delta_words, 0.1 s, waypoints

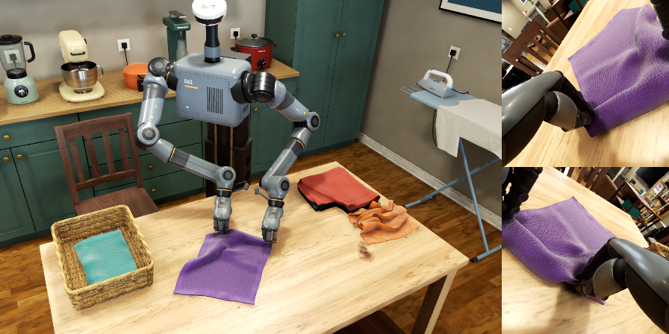R -68 1114 1310, 0 100 -1, -12 -1 -99, 0, tips 15 37 124, 24 51 125, 6 51 125, -13 48 121. L 102 1116 1262, 0 100 -1, 22 1 97, 0, tips 13 -40 124, 23 -45 123, 6 -55 128, -13 -48 121. Base. Camera 1915, 2 53 85, 100 -3 0

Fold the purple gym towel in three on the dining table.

R up 3 open 1t502499498i501509500m500515500r498518502 L up 4 open 1t504503499i501484503m500491497r499483501 B500500500
